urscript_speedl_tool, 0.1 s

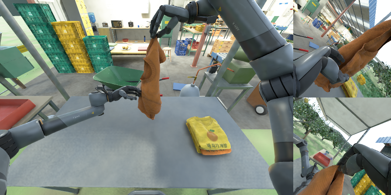R 31 76 465, -64 77 1, -77 -64 0, 0, tips 15 38 123, 23 47 124, 6 50 126, -13 48 121. L -58 366 431, 93 9 -35, -35 0 -94, 42, tips 17 -17 124, 26 -76 125, 6 -76 125, -15 -76 121. Base. Head 0 42. Camera 671, 0 67 74, 100 0 0

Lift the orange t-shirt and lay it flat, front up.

speedl(in_tool([0.000, 0.000, 0.000, 0.00, 0.00, 0.00]), a=5) # right
rq_move(255) # right
set_thumb([0.000, 0.000, 0.000]) # right
set_index([0.000, 0.000, 0.000]) # right
set_middle([0.000, 0.000, 0.000]) # right
set_ring([0.000, 0.000, 0.000]) # right
speedl(in_tool([0.000, -0.003, 0.019, 0.00, 0.00, 0.00]), a=5) # left
rq_move(144) # left
set_thumb([0.000, 0.000, 0.000]) # left
set_index([0.000, 0.000, 0.000]) # left
set_middle([0.000, 0.000, 0.000]) # left
set_ring([0.000, 0.000, 0.000]) # left
set_base([0.000, 0.000, 0.00])
set_head([0.00, 0.00])
